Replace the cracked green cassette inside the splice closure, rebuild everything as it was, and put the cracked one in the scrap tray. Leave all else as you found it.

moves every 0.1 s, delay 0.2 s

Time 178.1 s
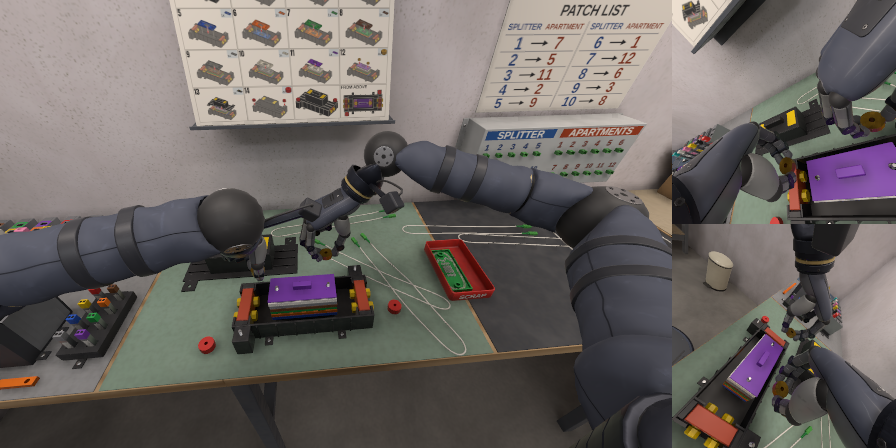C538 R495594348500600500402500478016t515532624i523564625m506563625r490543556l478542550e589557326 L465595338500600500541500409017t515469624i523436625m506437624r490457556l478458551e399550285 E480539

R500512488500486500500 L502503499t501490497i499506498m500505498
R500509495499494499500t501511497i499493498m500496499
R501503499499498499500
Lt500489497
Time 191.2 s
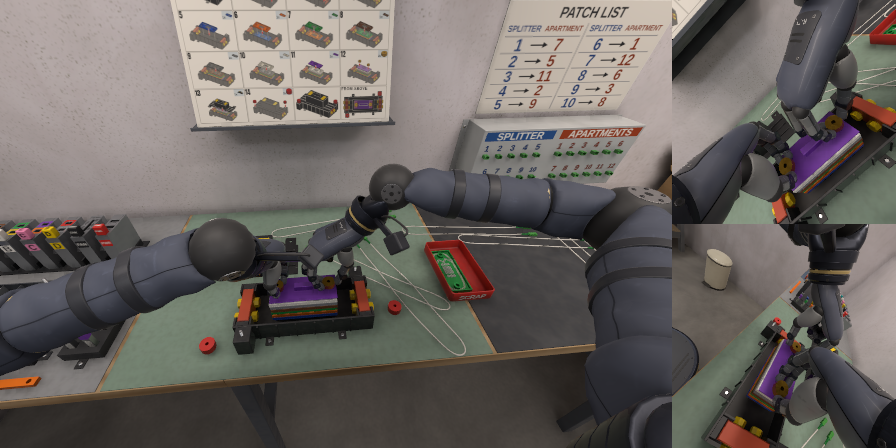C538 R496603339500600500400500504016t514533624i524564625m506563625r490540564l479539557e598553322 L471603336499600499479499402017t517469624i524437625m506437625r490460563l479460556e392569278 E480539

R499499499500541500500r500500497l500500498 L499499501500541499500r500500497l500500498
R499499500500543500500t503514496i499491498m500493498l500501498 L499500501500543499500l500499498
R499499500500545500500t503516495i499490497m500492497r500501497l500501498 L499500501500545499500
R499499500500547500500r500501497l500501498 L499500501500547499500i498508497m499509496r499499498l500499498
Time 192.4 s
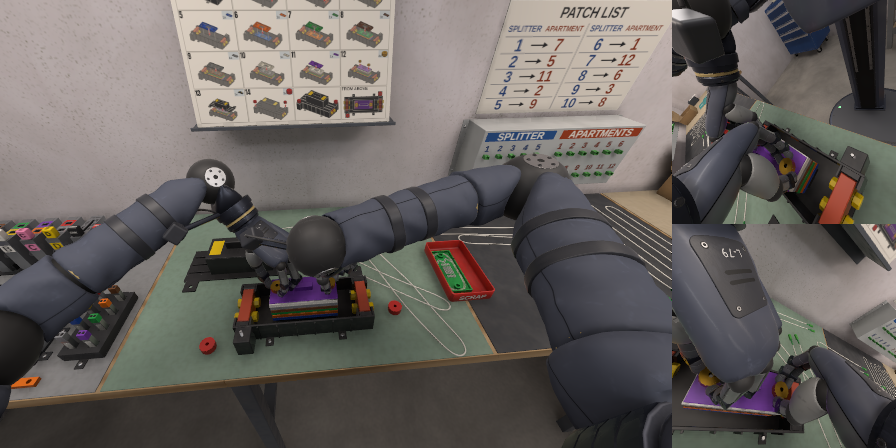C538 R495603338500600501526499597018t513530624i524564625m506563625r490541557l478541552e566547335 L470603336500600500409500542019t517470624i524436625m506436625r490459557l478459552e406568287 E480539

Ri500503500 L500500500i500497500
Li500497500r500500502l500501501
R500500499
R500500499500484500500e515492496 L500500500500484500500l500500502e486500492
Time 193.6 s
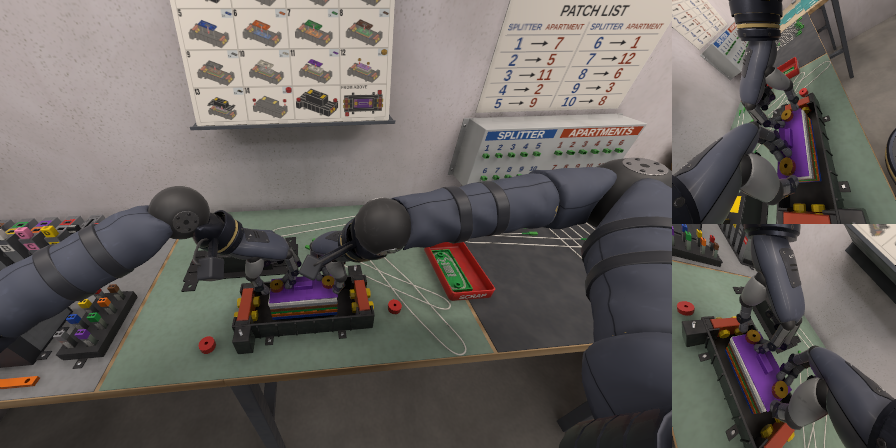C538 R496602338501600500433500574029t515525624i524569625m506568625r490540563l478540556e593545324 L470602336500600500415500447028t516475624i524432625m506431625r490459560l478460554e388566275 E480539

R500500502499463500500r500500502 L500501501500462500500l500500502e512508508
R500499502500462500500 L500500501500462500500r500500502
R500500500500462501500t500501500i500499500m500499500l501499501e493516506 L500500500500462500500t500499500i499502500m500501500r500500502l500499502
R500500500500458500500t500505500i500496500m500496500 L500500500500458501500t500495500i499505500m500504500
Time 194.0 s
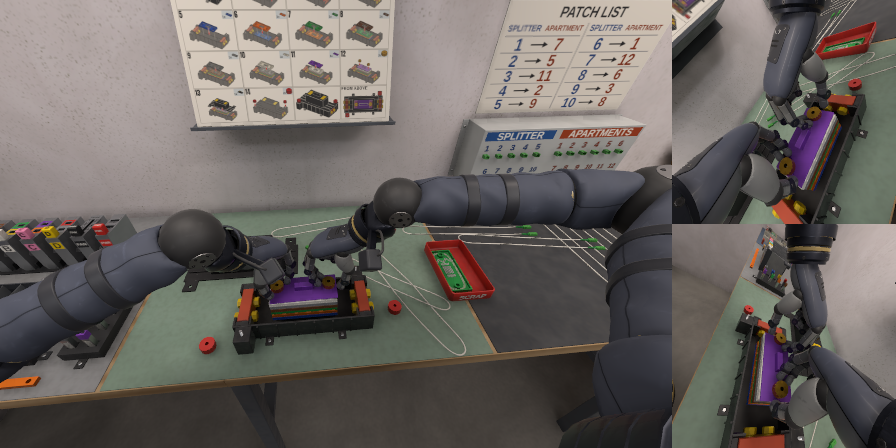C538 R496603339501600500403501524029t515525624i524569625m506568625r490540565l478540558e598546321 L470603336500600500460500408029t515475624i524431625m506431625r490459564l479462557e391573276 E480539

R500500500500452500500e476525516 L501500500499453501500i500505500e535497524
R500500500500463501500t500504500i500496500m500496500 L501500500500463500500t500496500i500505500m500504500l500500501e527490519
R500501500500483500500t500504500i500496500m500496500 L500500500500482501500t500496500i500504500m500505500
R500499500500509499500t499500500i499500500m500499500 L499500499499509501500t500501500i500501500m500502500e491492497
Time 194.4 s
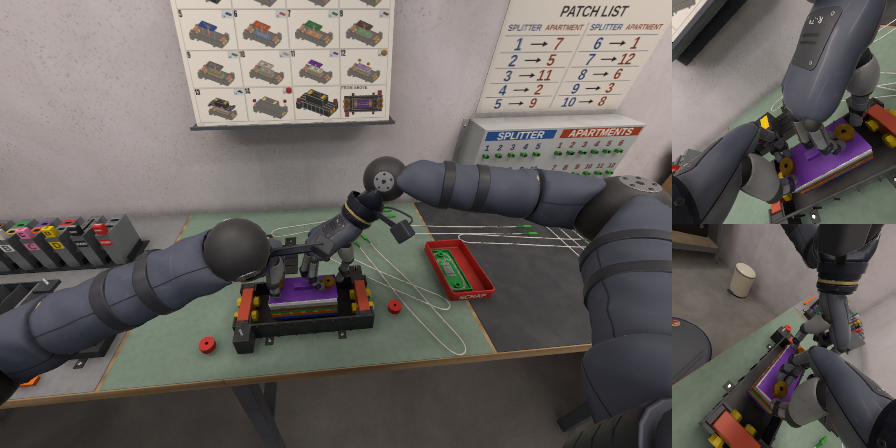C538 R496602339500600500408500461022t515528624i524566625m506566625r490540566l479539559e591554326 L470602336501600500523500403023t515472624i523435626m506434625r490459566l479461559e402574284 E480539

R501500499500534499500t500507498i499497499m500497499r500500498l500500499 L499500499499534500500t500494498i500503499m500502499r500500499l500500499
R501500499501544500500t502514496i499494498m500494497r500500497l500500497 L500500499500545500500t500488497i499506498m500504498r500500497l501500497
R500500499501543501500t502517494i499491497m500491496 L500500499500544500500t501482494i498510496m500506497
R500500500500542501500t502515495r500500497 L500500500500542499500t501484495r500500497l501499497
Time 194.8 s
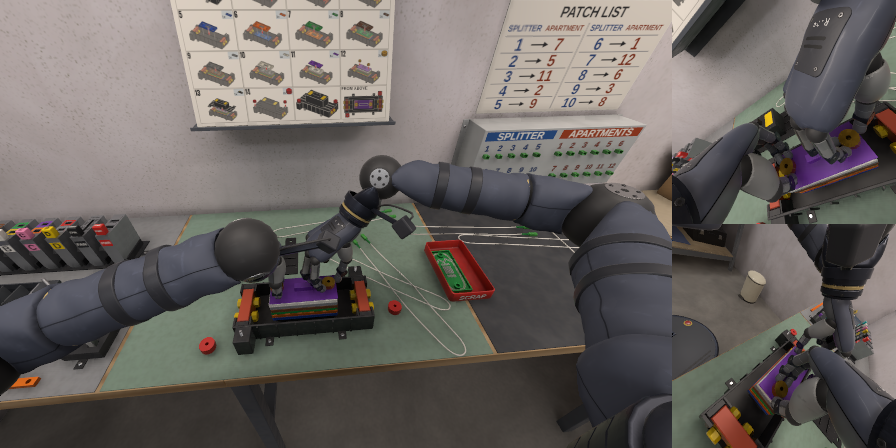C538 R496603339501600500405501469020t515530624i524565625m506565625r490540566l479539559e592554325 L470603336500600500515500401020t516471624i524436626m506437625r490459566l478461560e400571283 E480539

R500499500500540501500t502516495i498491498m499491497r500500497l501501498 L500500500500540499500t502484495i498512496m499507497r500500497l501500497
R500499499500539500500l501501498 L500499500500539499500l500500498
R500499500500540500500r500500497l501501498 L500499500500540499500r500500497l500500498
R499500500500543500500r500500497l500500498 L500500500500543500500m500506498r500500497l500500498
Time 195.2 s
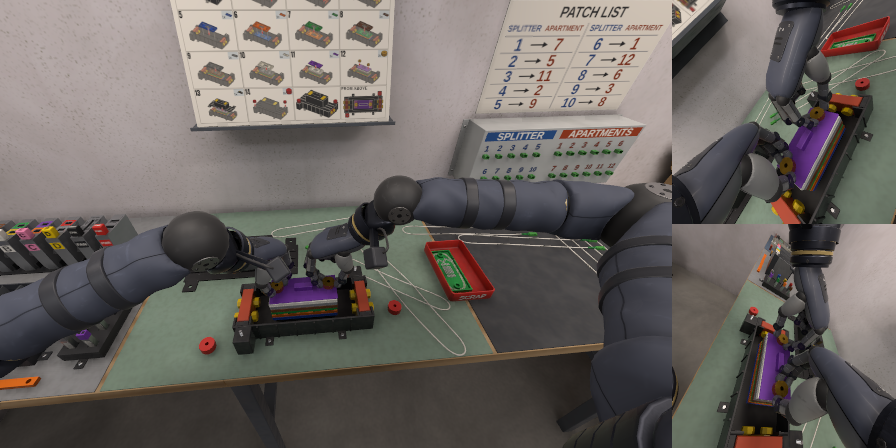C538 R496603339500600500405500531017t515532624i524564625m507564625r490540562l479539556e598552321 L470603336500600500453500412017t515469624i523437625m506438624r490459562l479460556e390571276 E480539

R499500500500546500500 L500500500500545500500
R499500500500549500500r500501497l500500498 L500500500500548500500t501484495r500499497l500499498
R499500501500551500500e453499523 L500500500500551500500
R500500501500552500500e446495520 L500499501500553499500
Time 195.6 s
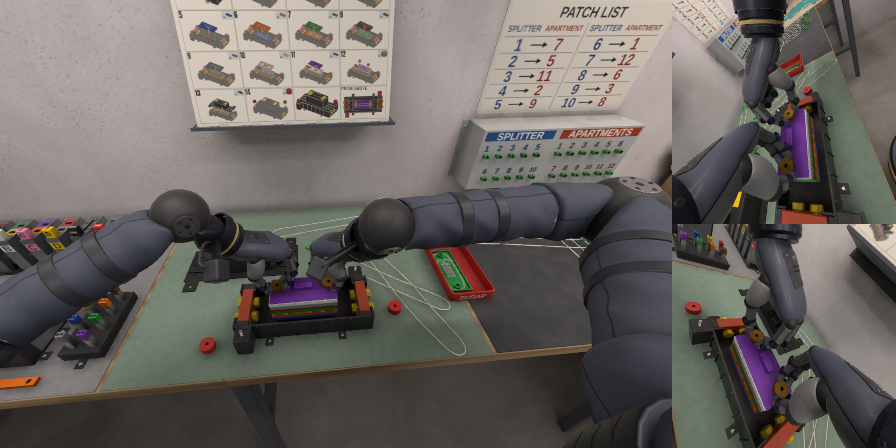C538 R496603338500600500442500582017t515532624i523564625m506563625r491540559l479540553e591552326 L470603336499600499410499457016t515469624i523437625m506438624r490460559l479461553e391571276 E480539

R500500500500550499500t501513496i499494498m500494498l500501499e447482516 L500499500500550499500t501488496i499509497m500504498
R500499500500533499500t500505499i500498500m500498500l500501500e463479508 L500499500500532500500t500496499i500503499m500501499
R500499501501510499500t500499500i500501500m500501500r500500501l500500501e486481501 L500499500501510500500t500501500i500499500m500499500r500500501
R501500500500482500500t501499500i500503500m500502500e517486494 L500499499501482501500t500502500i500498500m500498500e484501490
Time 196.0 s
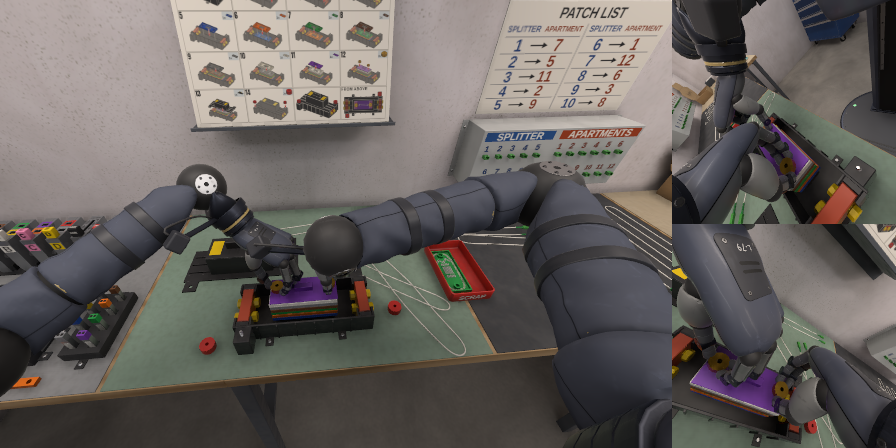C538 R495603338499600500515500599017t515531624i523563625m506563625r491541557l479540552e570549334 L470603336500600499405501531017t515469624i523437625m506438624r490459557l479460552e404570286 E480539

R501500500499459500500t501498500i500505500m500504500 L500500499500459501500t500503500i499497500m500497500
R501500500499449500500t500498500m500504500 L500501499500449500500t500503500i500497500m500497500
R502501500500447500500i500503500 L500501499500448500500m500498500e468498476
R502500499500449500500t500498500r500500502l500500502 L500500499500450500500l500501501
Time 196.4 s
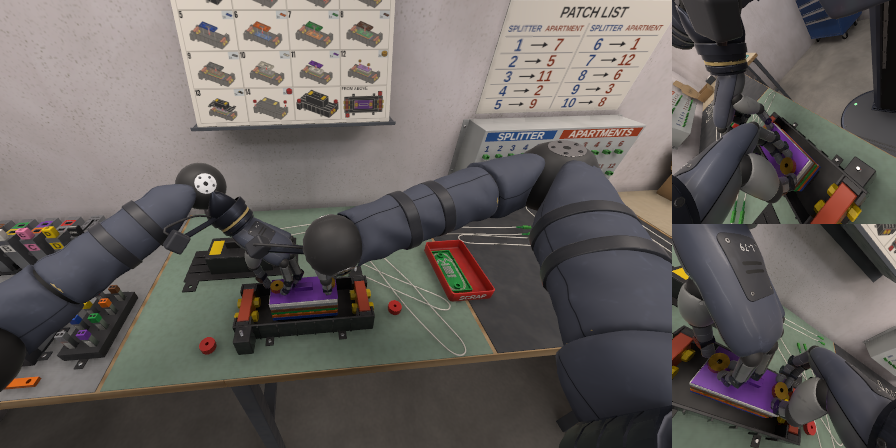C538 R495603338500600500486500599023t515528624i523566625m506566625r491541558l479540553e581544331 L470603336499600500400499502023t515472624i523434625m506435624r491459558l479460552e395571280 E480539

R501500499500452500500m500501500r499500504l500500503 L501499499501453499500t500501500i500499500m500498500r500500503l501502502e487501488
R500500500500456501500r499499503l500499503 L501499499501457499500t500501500r500500504l500501505e499517494
R500500501500459501500t500499500l500500502 L500500500500460500500m500498501r500501503e506518500
R500499502500461501500r500500502l500500502 L500500501500461500500t500501501r499500502l500500503
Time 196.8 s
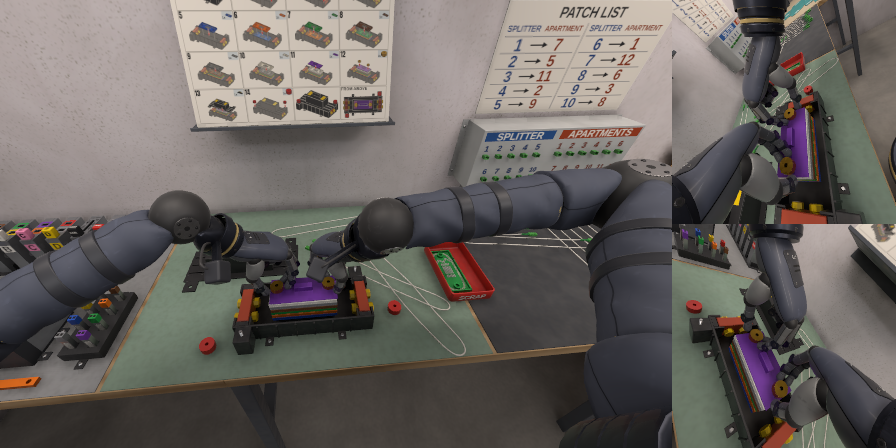C538 R496603338501600500428501570027t515526624i523568625m506568625r491541560l478540554e593546324 L470603336499600500419499441026t515473624i524432625m506433625r491459558l479461553e389570275 E480539

R500499502499463501500r500500502 L501500501500462500500r499500502l500500502
R500499501499463501500l500500502 L501500500500463500500t500501500r500500502
R499499501500461501500t500505500i500496500m500495500r500500503l501499503e491521508 L501500500500461500500t500494500i500505500m500505500r500501504l500500502
R500501500500456500500l501499502e482528512 L501500500500456500500
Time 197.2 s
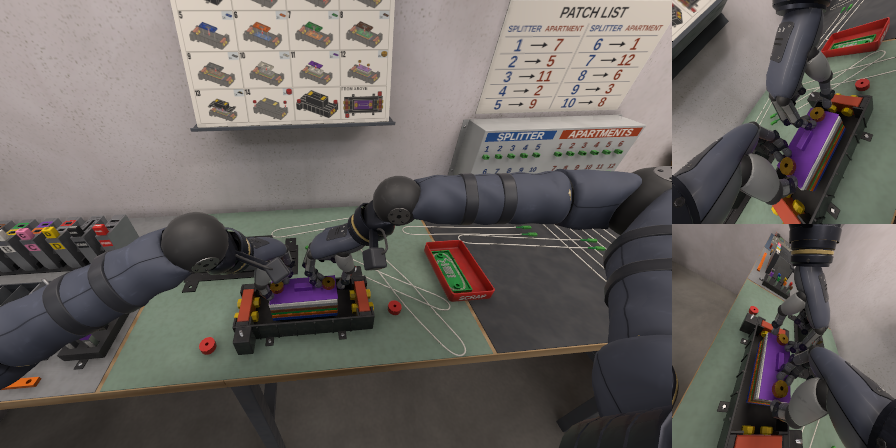C538 R496603339501600500402501518028t515525624i523568625m506569625r490540563l478540557e597547322 L470603336500600500466500406029t515475625i524432625m506431625r490459562l478461557e392575277 E480539

R500501500500455500500t500505500i500496500m500495500 L501500500499455501500i500505500m500505500r500500502e531488524
R500500500500470501500i500499500m501500500 L500500500499470501500t500499500i500501500m500501500e519482517
R500500499500492500500t501504499i500497499m500498499 L499499500500493501500t501493498i499503499m500504498r500499499l501500499e503482506
R501500499500520500500t501510497i499494499m500495498r500500497l500500498 L499499499500520500500t502485495i499506498m500506497r500500497l501499497e481484492
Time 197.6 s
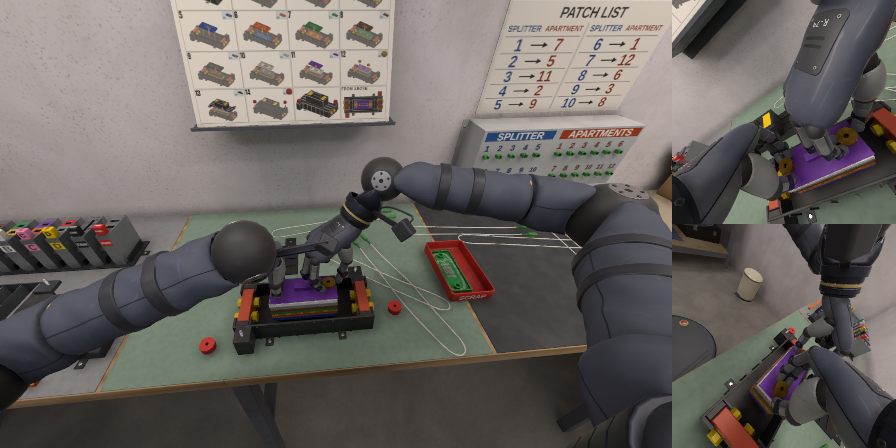C538 R496603339500600500410500456020t515530624i524566626m506565626r490540566l479539559e590555326 L471603336501600500528500404020t515470625i524436626m506435626r490460566l478461559e403573285 E480539

R501500499501540500500t502517494i499491497m500491496l501500497 L499500499500540500500t503481493i499508497m500508496e470497481
R501499499501545500500r500500497 L499499499500545500500t501483494m500507497r500500497
R500499499500543500500t502515495i499491497m500489496r500500497l501501497 L500499500500543499500t500483494i499510497m500508497r500500497l500500498
R500499500500541501500t503515495r500500497 L500499501500541499500l500500498
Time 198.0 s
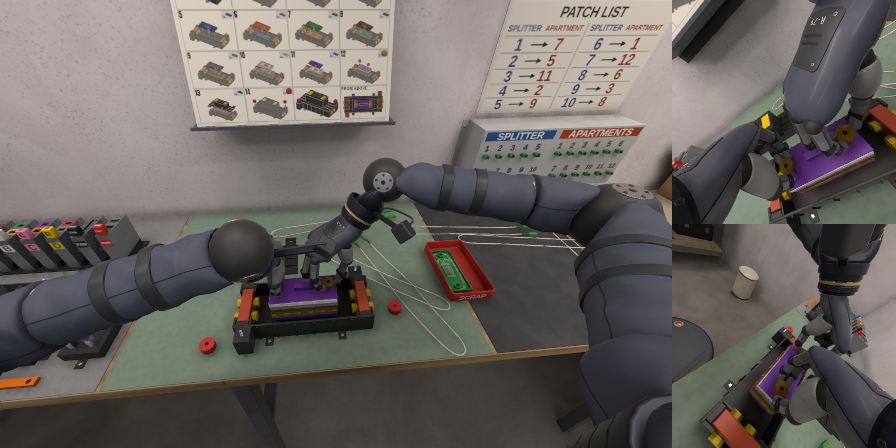C538 R496603339501600501401501484016t514533623i524564625m506565625r490540563l479539557e596553323 L470603336499600500499500400016t516468624i524436625m506437624r490460563l479460556e395569280 E480539

R500499499501539501500l500500498 L500499500500540499500r500500497l500499498
R500499499500539500500m499491497r500501497l500500498e497502503 L500499500500539499500r500500497l501499498
R499499500500541500500 L500499501500541499500
R499499500500544500500r500501497l500501498 L500499501500544500500r500499497l500499498
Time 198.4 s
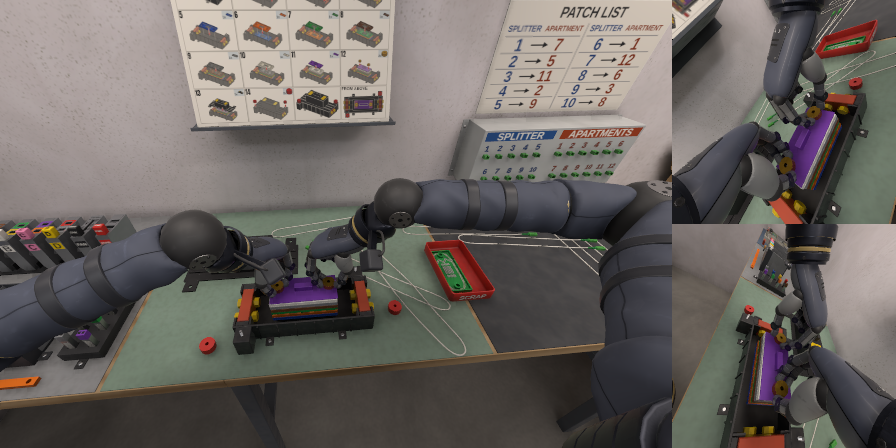C538 R496603339500600500407500536016t515533624i524564625m507564625r490540560l479540555e598551321 L470603336500600499448499415016t516468624i524437625m506437624r490460560l479460554e389569275 E480539

R499499500500547501500 L500499500501546500500
R499499500500549501500e458496521 L500499501500548499500
R499499500500550500500r500501499l500501499 L500499501500550499500
R499499501500551499500e446492520 L500499500500552500500r499499499l500500499
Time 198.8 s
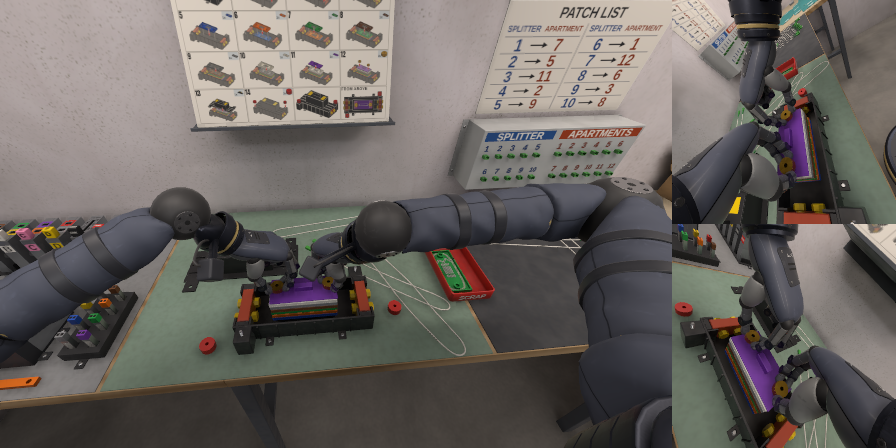C538 R496603338500600500448500586016t515532624i524564625m506563625r490541557l479540553e590553327 L470603336499600500407499463016t516468624i524437625m506437624r490459557l479459552e391570277 E480539

R499499501500544499500t501510497i499495499m500495498e451481514 L501499500500545500500t500490497i499505499m500504499r500499499e532487522
R500499501501526499500t500502500i500499500m500499500r500499500l500499500e469481506 L501499500500526500500t500498500i500501500m500501500r501500500l500500501
R500498500500510499500t501500500i500502500m500502500l500499501 L500499500501510500500t500501500i500499500m500499500r500501501l500500501
R500499500499503500500t501499500i500504500m500503500e497494500 Lt499502500i500498500m500498500
